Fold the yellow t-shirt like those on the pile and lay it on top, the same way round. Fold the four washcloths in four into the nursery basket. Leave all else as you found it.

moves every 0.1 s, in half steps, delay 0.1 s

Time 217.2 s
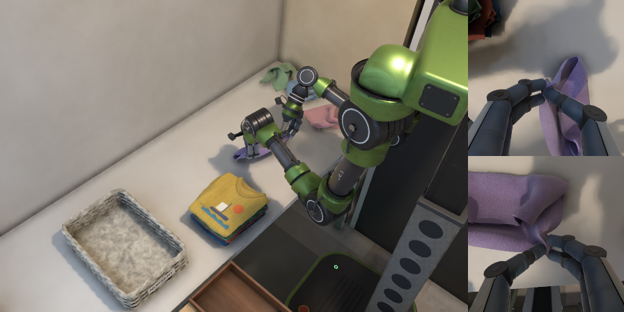C546 R558787560500600500570500571000t500492642i512510644m488508644e639750524 L519790535499600505471495596000t500506642i512492644m488493644e572750444

R474430530502508501500 L484440523
R473428532502508501500 L483438525504500501500
R470424535503510502500 L479436527
R469424537505512503500 L477434530504500501500
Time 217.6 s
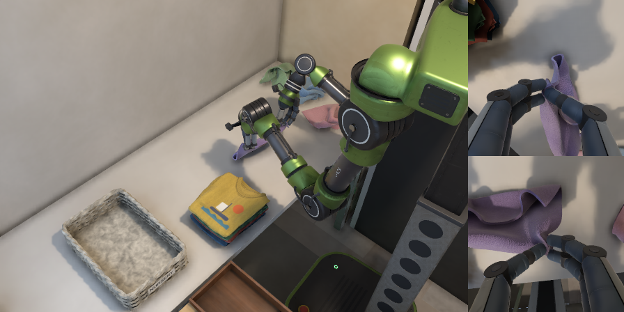C546 R554777565499600500573500568000t500492642i512510644m488508644e633748528 L517780538498600507471493596000t500506642i512492644m488493644e569749448

R465420539505512503500 L474432533503500502500
R463420542507512505500 L473432535503500502500
R463420542507512505500 L473434535503500502500
R462424544507512505500 L472436536504500501500
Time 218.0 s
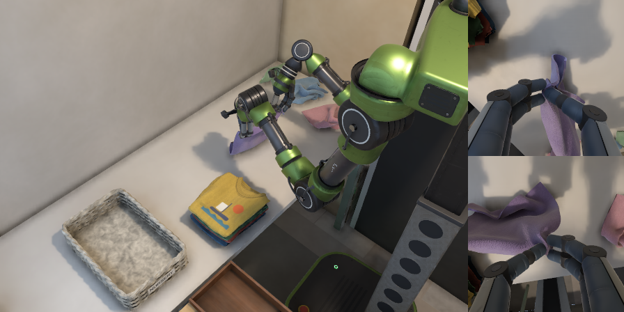C546 R548765571498600503577500564000t500492642i512510644m488508644e626746534 L513770543498600508471491595000t500506642i512492644m488493644e565746454

R463426542507512505500 L472438536504500501500
R463430542508512506500 L473442535506500502500
R463436542508512506500 L473446535
R464444541508512506500 L473452532
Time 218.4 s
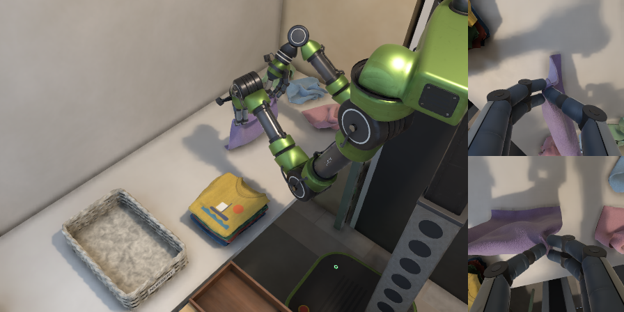C546 R542753578496600506581500559000t500492642i512510644m488508644e618742540 L509761549497599511471489595000t500506642i512492644m488493644e559743461

R465452536508510506500 L474460530504500501500
R466460535508510506500 L474466526504500501500
R467468533508510506500 L476474524506500502500
R467472533508510506500 L477478523506500502500
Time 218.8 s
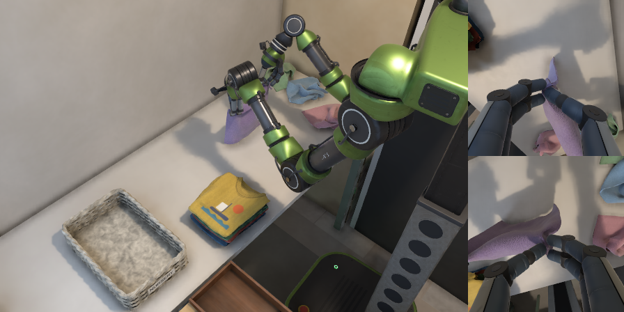C546 R537746584493599511584500554000t500492642i512510644m488508644e613738544 L504754554497599513472487595000t500506642i512492644m488493644e555740467

R468478531508508506500 L477482523506500502500
R471480531510508507500 L478486521506500502500
R476486524508506506500 L481488516
R482490519 L486494512503500502500
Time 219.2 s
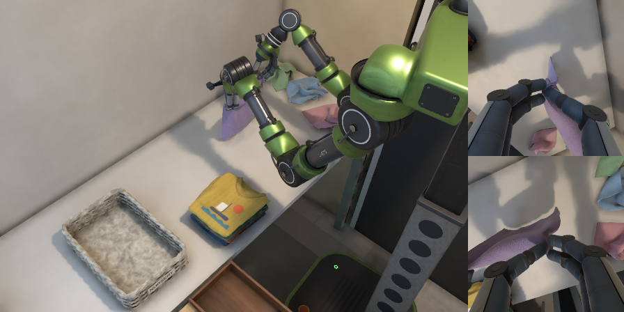C546 R531742589491599515587500550000t500492642i512510644m488508644e609735547 L500751558496599515472484595000t500506642i512492644m488493644e553738470

R491498509505502503500 L495500504
R501508498 L501508498
R510518490 L509520491
R516526484 L515528486
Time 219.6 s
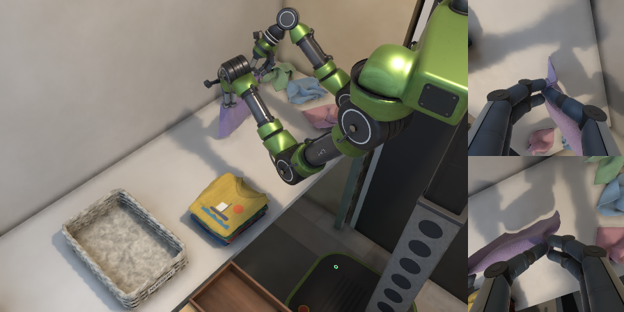C546 R529741592490598518587500549000t500492642i512510644m488508644e608735547 L499751559495598517472483594000t500506642i512492644m488493644e552737470

R521532481 L518536481
R523536477 L522540479
R524540476 L523540477
R526542474 L524540476
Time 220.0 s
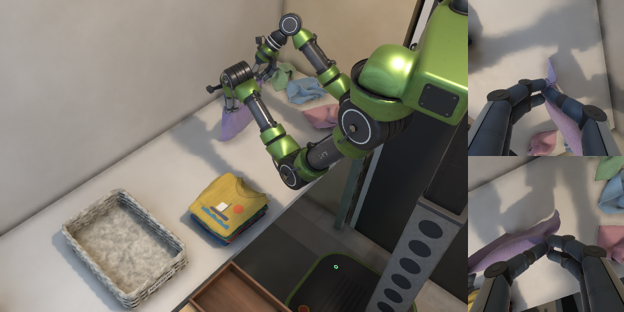C546 R532745589489598518587501549000t500492642i512510644m488508644e612738544 L501755557495598517472483594000t500506642i512492644m488493644e554739467

R530542472498500499500 L527540475
R532544469 L528542474
R536548466498498499500 L530544472
R538550463 L531544470
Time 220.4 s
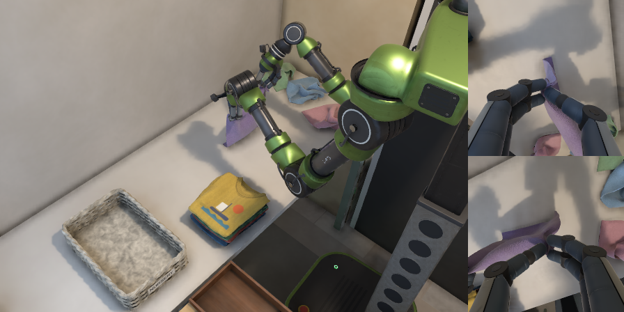C546 R536752585490598518587500549000t500492642i512510644m488508644e617741540 L505762554495598517472483594000t500506642i512492644m488493644e558743462

R542552461498496499500 L535546468
R542554461498496499500 L536546466
R543554459498494499500 L537548465
R544556458 L537548465
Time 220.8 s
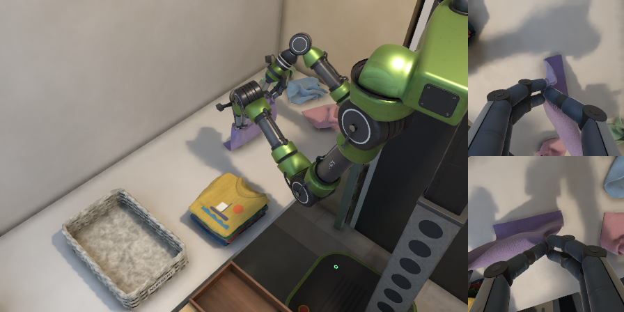C546 R541760580490598517587500550000t500492642i512510644m488508644e624745535 L509768549495598517472483594000t500506642i512492644m488493644e563746456

R544556458498494499500 L537548465
R544556458497496498500 L537546465
R544554458497496498500 L537544465
R544554458497496498500 L537544465
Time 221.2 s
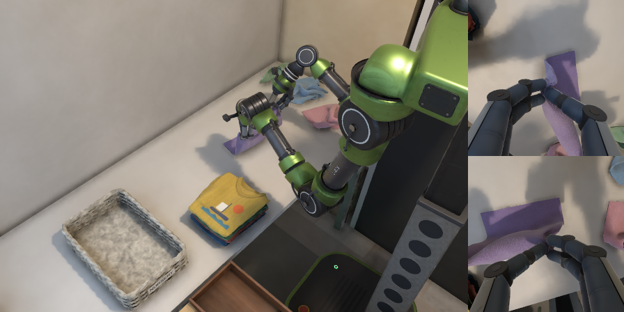C546 R548768574490598516585500552000t500492642i512510644m488508644e633748528 L515776544495598517472483594000t500506642i512492644m488493644e568748449

R544556458497494498500 L538544463
R545556456 L539546462
R549560454497494498500 L542548458
R552562451497494498500 L544550458
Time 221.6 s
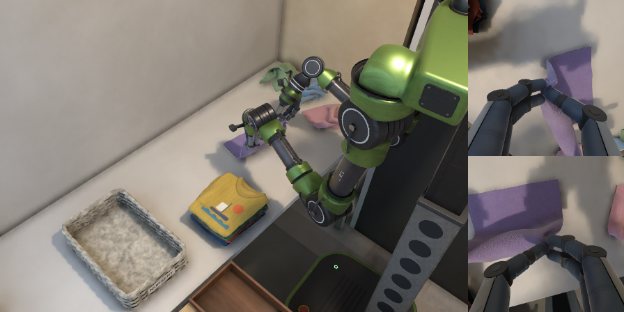C546 R554776568491599514584500555000t500492642i512510644m488508644e641750523 L520782539495598517472483594000t500506642i512492644m488493644e573750442

R554564450495492497500 L547552455500502500500
R556566449495492497500 L548552456
R556566449495492497500 L547550455
R556566449495494497500 L545548456500504500500
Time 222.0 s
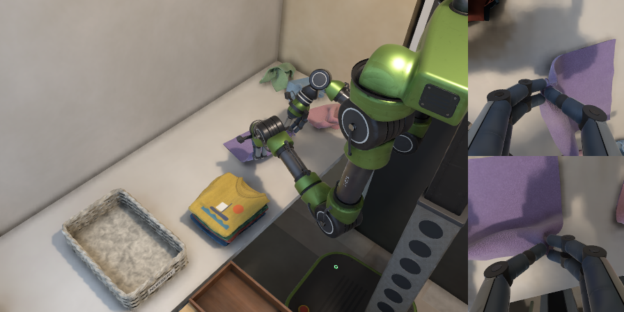C546 R562786560492599512582500558000t500492642i512510644m488508644e650751516 L527790532495598517472483595000t500506641i512492644m488493644e579751433

R552562451495494497500 L544546458
R548558453495494497500 L542544461
R542550458497494498500 L537540465500502500500
R537544465497494498500 L532534469
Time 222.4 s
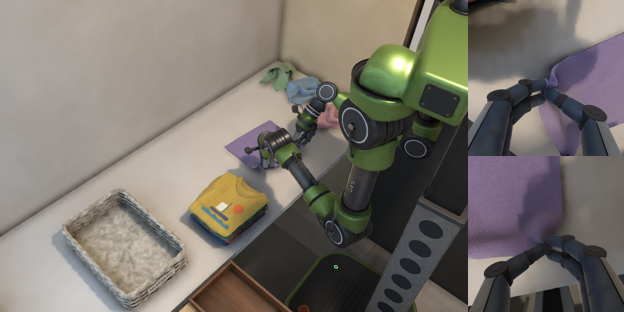C546 R570796553493599509580500560000t500492642i512510644m488508644e659751510 L534797526495598517474483595000t500506641i512492644m488493644e584751425

R528534474 L523526477
R520524482 L517518483500502500500
R512514489498498499500 L510510490
hold
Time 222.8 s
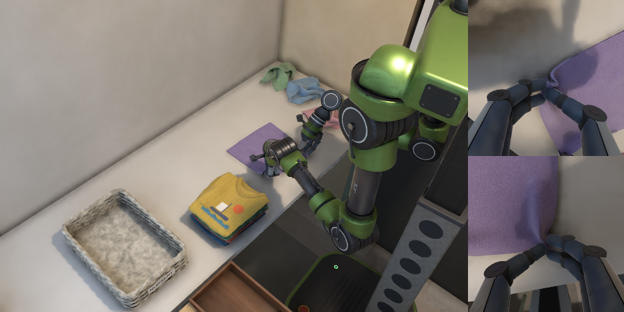C546 R575801548494600507578500562000t500492642i512510644m488508644e663750507 L538802522495598517475482595000t500506641i512492644m488493644e586750420

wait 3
Rt500520489i500482492m500485493 Lt500482490i500516493m500515494
Rt500518490i500484493m500486493 Lt500484492i500514494m500512495
Rt500516492i500485494m500488495 Lt500486493i500512495m500511495
Rt500508497i500493497m500495498 L501502498t500494498i500505498m500504498
R502500501t500495502i500503501m500505502 Lt500506502i500495501m500495501
Rt500491503i500506502m500508502 L502500497t500510503i500492501m500492502
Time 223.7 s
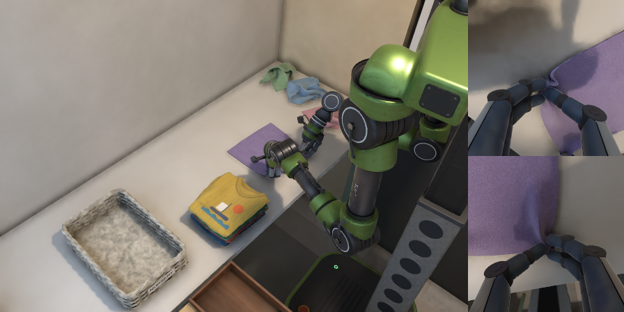C546 R576802548495600507578500563000t500492642i512510645m488508645e664750507 L538802522495598517475482595000t500507642i512492645m488492644e586750420

Rt500490503i500507502m500508502 Lt500512504i500492502m500491503
R503500500 Lt500508502m500494501
Rt500495501i500505501m500505501 Lt500505501i500495501m500495501
R503498500i500503500m500503500 L501500498i500497500
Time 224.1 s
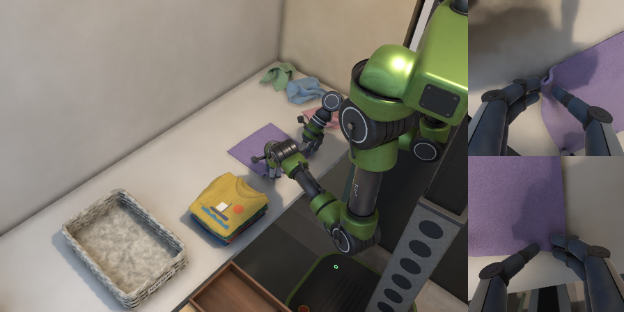C546 R576802548495600507578500563016t500482645i512516647m488516647e664750507 L539802521495598517475483595017t500518646i512484647m488484647e587750419

R502498501t500496500i500505500m500505500 L501498498t500504500i500495500m500496500
R502498501 L502498497i500497500
R502498501t500495500i500505500m500505500 Lt500505500i500495500m500495500
L500496497
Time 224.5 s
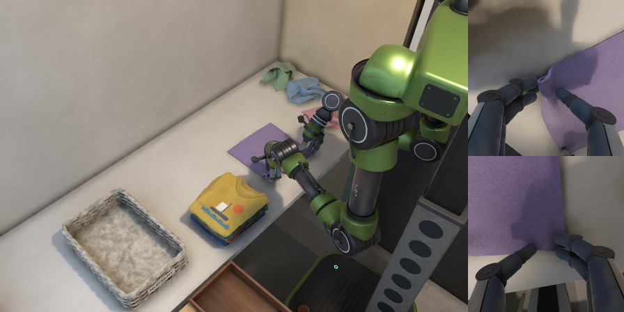C546 R576802548495600507578500563025t500478645i512521647m488521647e664750507 L539802521495598517475483595025t500522646i512479647m488480647e587750419

R500492500 L500492497
R500486500 L498484499500502500500
R500474500498500499500 L498472499498504499500
R501462498 L496458499496508499500
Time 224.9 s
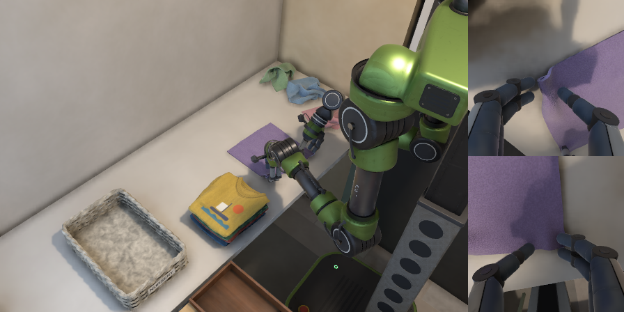C546 R576800548495600507578500563031t500475646i512524647m488524647e664750507 L539800521495598517475483595031t500525646i512476647m488476647e587750419

R500452500497498498500t500499500i500501500m500501500 L494448501494512498500m500499500
R500446500497498498500 L493440503492514497500
R500450500497498498500 L492444504491516499500
R503458500497498498500 L492454504491518499500
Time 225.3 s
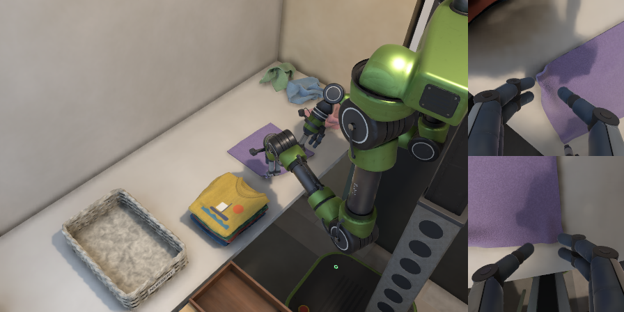C546 R576793548495600505577500563033t500474646i512524647m488524647e663750507 L538793521497599514481486597032t500525646i512476647m488476647e586751421

R501472498497498498500 L493468507493518500500
R498484499 L492482511493518500500
R495492497497498498500 L492492519496520499500
R491498496 L489498526494524501500
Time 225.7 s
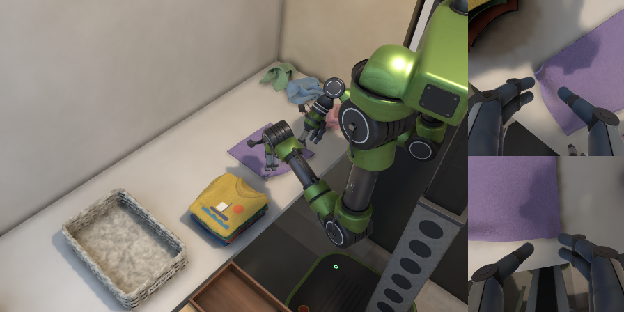C546 R576789548496600504577500564033t500474646i512524647m488524647e661750508 L537788522498599510490489599032t500525646i512476647m488475647e583751426

R487500494500498497500 L490500535494526501500
R484502491500496497500 L487502542494530501500
R481502489 L489502551494532501500
R478502487498496499500 L487504557494534501500
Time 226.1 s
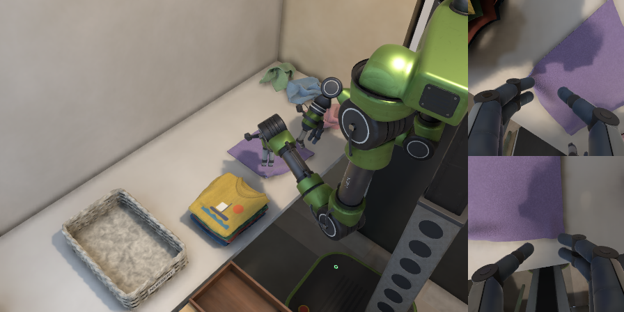C546 R574788547498600503576500565033t500474646i512524647m488524647e659751510 L535788527499600507504493600032t500525646i512476647m488475647e579751432

R476502486498498499500 L485504563494536501500
R473502483498498499500 L484504567496538499500
R471504482498498499500 L485504570497540500500
R470504484498496499500 L485504573497540500500
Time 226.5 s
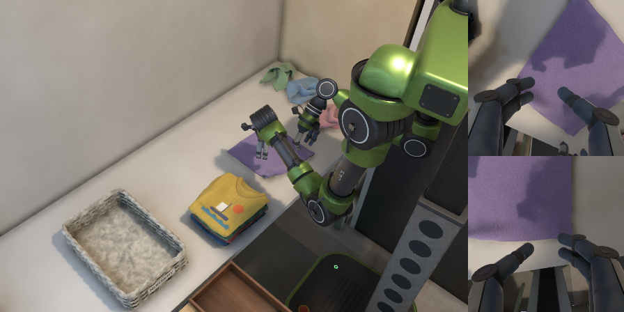C546 R570789545499600502575500566033t500474646i512524647m488524647e657751512 L532788537500600504523496597032t500525646i512476647m488475647e573750443

R468504483 L484504575496540502500
R468502483500496497500 L486502576496540502500
R469502481 L484502575496540502500
R471502482 L485502573497538500500
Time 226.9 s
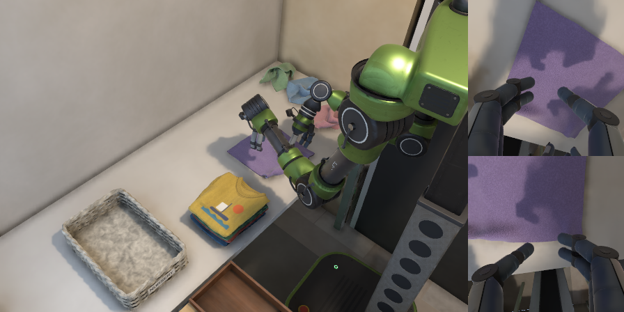C546 R565789542500600502574499567033t500474646i512524647m488524647e654751514 L530789548500600502543498590032t500525646i512476647m488475647e566746456

R471502482498498499500 L486504568497536500500
R473502483 L488504565497534500500
R474502484498498499500 L491502562499530502500
R476502486 L491502557499528502500
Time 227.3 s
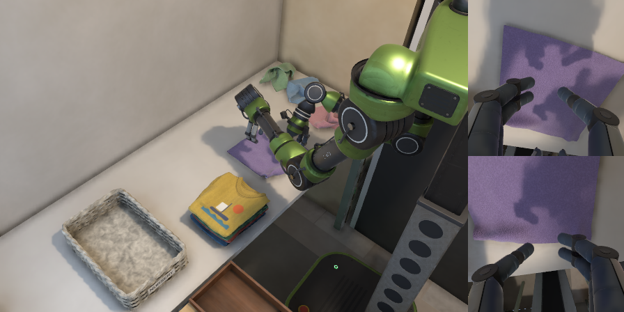C546 R561790540501600501573499568033t500474646i512524647m488524647e651751516 L528790559500600500559500581032t500525646i512476647m488475647e560741468

R479502488500498500500 L492502550499524502500
R484502488500498500500 L492502543499520502500
R487500491 L494500533499516502500
R490500493 L496500524500512500500
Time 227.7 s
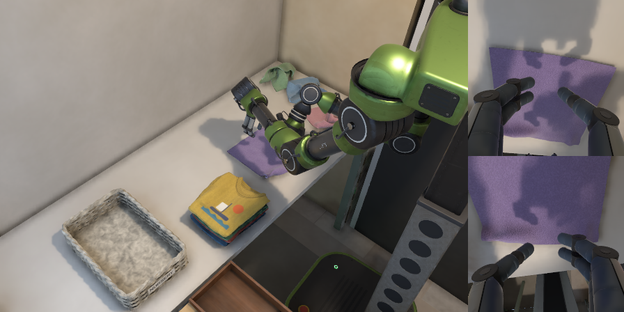C546 R558790538501600501572498569033t500474646i512524647m488524647e648751517 L526790567499600499569501572032t500525646i512476647m488475647e555734477

R495500494 L500500514500508500500
L500500507
hold
hold
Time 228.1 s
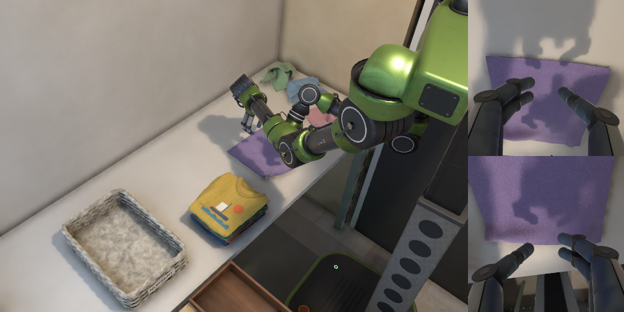C546 R557790538501600501572498569033t500474646i512524647m488524647e647751517 L526790569499600499572501569032t500525646i512476647m488475647e554731481

L501500498
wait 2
R501506498 L501506498
R501512498 L501512498
R502524497 L502524501
R502534497 L500532503
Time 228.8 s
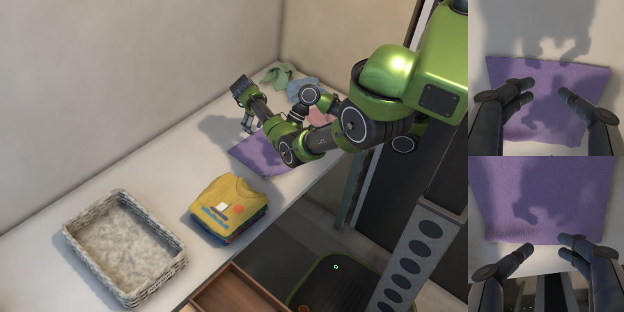C546 R557790538501600501572498569033t500474646i512524647m488524647e647751517 L525791569499600499572501569032t500525646i512476647m488475647e554731482

R505542496 L500540503
R505546496 L502544501
R505544496 L502544501
R502538497 L502538501
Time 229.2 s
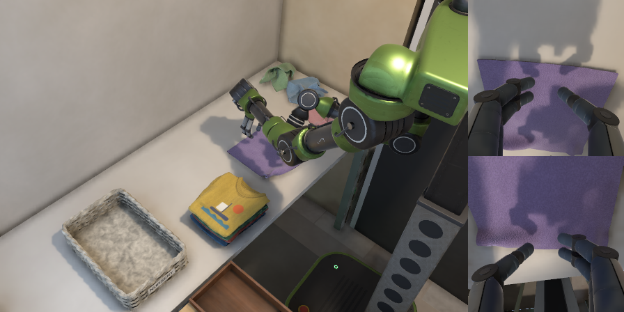C546 R557796537501600501572498569033t500474646i512524647m488524647e648751517 L525796570499600499572501569032t500525646i512476647m488475647e553730483

R501532498 L502532501
R501526498 L502524501
R501522498 L501520498
R501518498 L501518498
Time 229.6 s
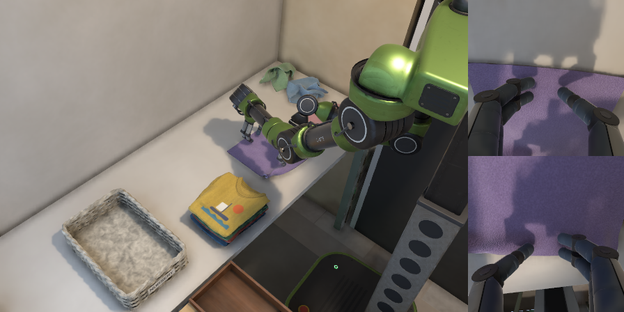C546 R557802537501600501572498569033t500474646i512524647m488524647e649751516 L525802570499600499572501569032t500525646i512476647m488475647e553729484

R501514498 L501516498
R501514498 L501514498
R501510498 L501510498
R501508498 L501508498
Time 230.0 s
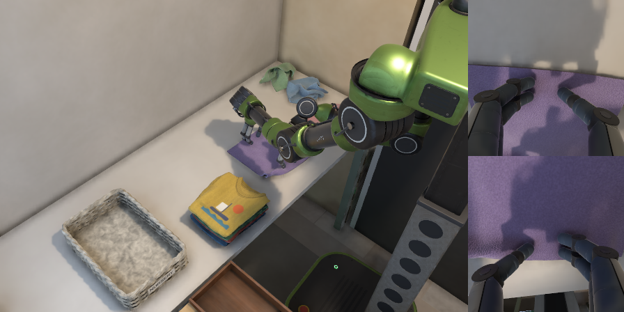C546 R557804537501600501572498569033t500474646i512524647m488524647e649751516 L525804570499600499572501569032t500525646i512476647m488475647e552729484

Lt500501500i500499500
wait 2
Lt500501500
Ri500499499
Lm500501499
Rt500501500m500499500
Rt500505499i500496500m500496499 Lt500496499i500503499m500504499
Rt500510497i500493499m500492498 Lt500492498i500507499m500507499
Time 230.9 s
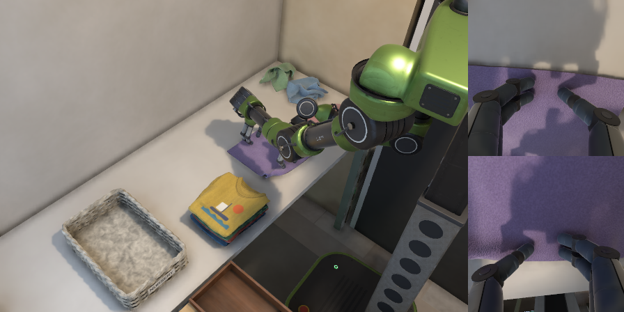C546 R557804537501600501572499569033t500475645i512524646m488525647e649751516 L525804570499600499572501569032t500525645i512476646m488476646e552728485

Rt500513496i500490498m500490497 Lt500487496i500510497m500510498
Rm500492498 Lt500490497i500508498
Rt500505499i500494499m500495499 Lt500492498i500507499m500507499
Rt500500501i500498500m500498501 Lt500498500i500503500m500503500
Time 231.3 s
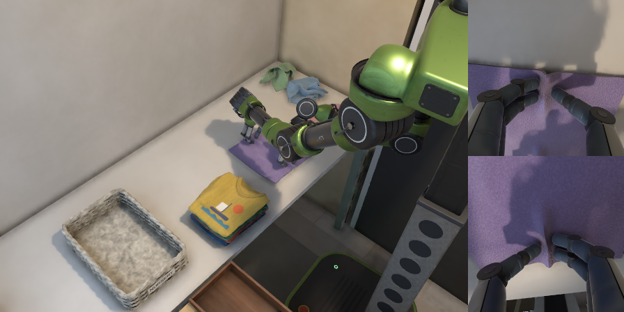C546 R557805537501600501572498569013t500486642i512516645m488516644e649751516 L525805570499600499572501569013t500514642i512484644m488484645e552728485

Lt500500501i500501501
Rt500498502i500501501m500501501 Lt500502502m500500501
Rt500500501i500499501m500499501
Li500499501
Rt500504499i500496499m500496499 Lt500498500i500502500m500502500
Rt500505499i500495499m500495499 Lt500497499i500503500m500503499
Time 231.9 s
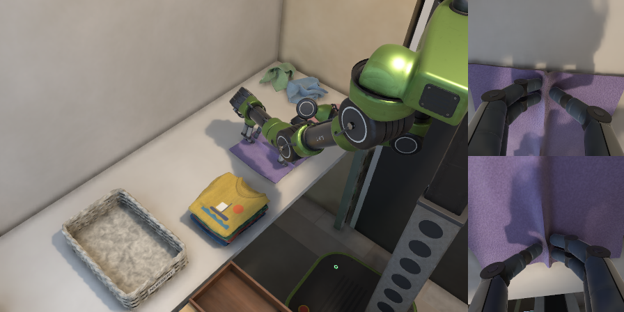C546 R557805537501600501572498569010t500487643i512514645m488514645e649751516 L525805570499600499572501569009t500513643i512487645m488486645e552728485

Rt500509497i500492498m500492498 Lt500492497i500507498m500507498
Lt500491497i500508498m500508498
Rt500509496i500492497m500492497 Lt500487494i500510496m500511496
Rt500507497i500494498m500493498 Lt500489495i500509497
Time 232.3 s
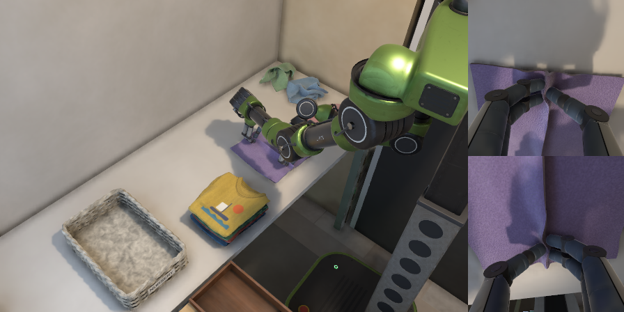C546 R557805537501600501572498569000t500492642i512509644m488509644e649751516 L525805570499600499572501569001t500509642i512491644m488491644e552728485

Rt500511495i500491497m500491497 Lt500486493i500511496m500512496
Lm500511496
Rt500518491i500486494m500486494 Lt500480489i500516493m500516493
Rt500518490m500485493 Lm500516492
Rt500522487i500482491m500482491 Lt500478487i500518492m500518491
Rm500482491 L501502498i500518491
Rt500522486i500482491m500482491 Lt500478486
Lm500518491
Ri500482491m500482491
Rt500522486
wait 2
R503496500 L501494498
R503488502500498500500 L500486500500498500500
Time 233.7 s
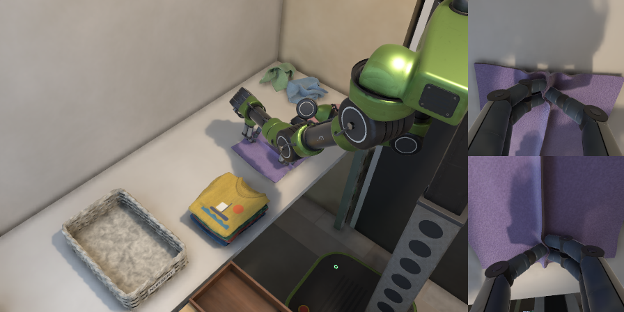C546 R557805537501600501572498569000t500493642i512507644m488507644e649751516 L525805570499600499572501569000t500507642i512493644m488493644e552728485

R505474506500496500500 L499474502500496500500
R506460509500494500500 L499460504500494500500
R507446515499492502500 L498448506500492500500
R509440519499490502500 L498440506500490500500
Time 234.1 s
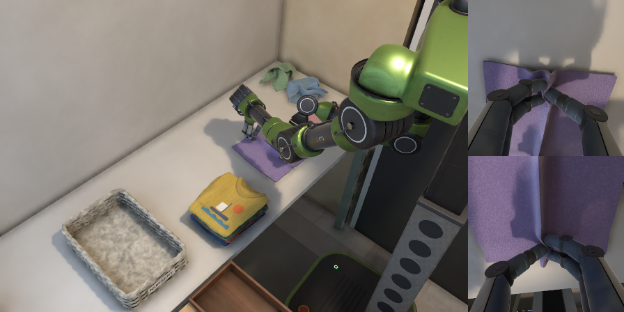C546 R558801538501600501571499570000t500493642i512507644m488507644e649751516 L525801571499600499571501571000t500507642i512493644m488493644e552729484

R509436521499488502500 L497436508501488498500
R511438522497486500500 L497436508501488498500
R513444524498486499500 L496442509503488500500
R513450524498486499500 L496450509503486500500
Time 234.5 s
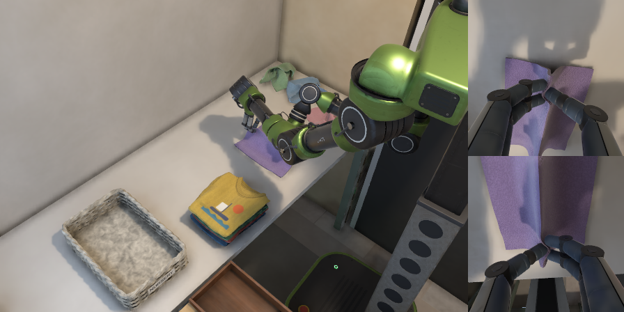C546 R559791542500600500566500575000t500493642i512507644m488507644e647751517 L525792572500600499566501575000t500507642i512493644m488493644e553730483

R512460528502486501500 L498460510503484500500
R511468532504486501500 L498466510504482498500
R514474539507484500500 L498472513504480498500
R515476548513482499500 L498476513505476496500
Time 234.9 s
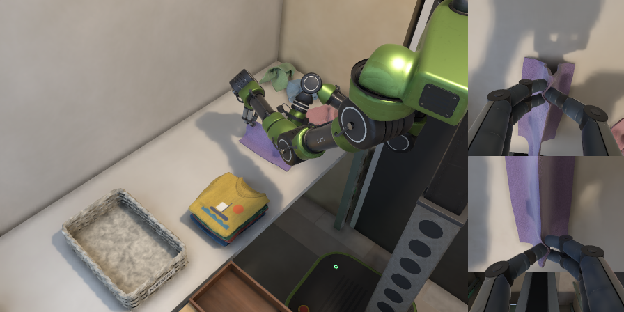C546 R560785546499600501561500579000t500493642i512507644m488507644e645751519 L524785574500600501560499580000t500507642i512493644m488493644e553730483

R515476555517478500500 L498478516507474497500t500478487
R517478563522476501500 L500478517510470497500
R516480568526474501500 L502478518511468498500
R518480571528474502500 L501480520512464496500
